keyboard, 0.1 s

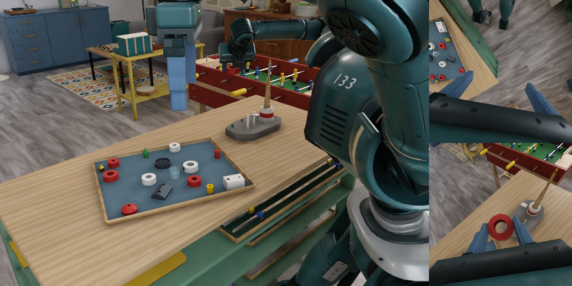R 60 339 1241, -8 71 70, 99 -1 13, 50. L -46 170 520, 0 100 0, -6 0 -100, 110. Base. Camera 622, 0 45 89, 100 1 0

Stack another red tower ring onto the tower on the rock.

R> d16 r6 w16 e4 x10
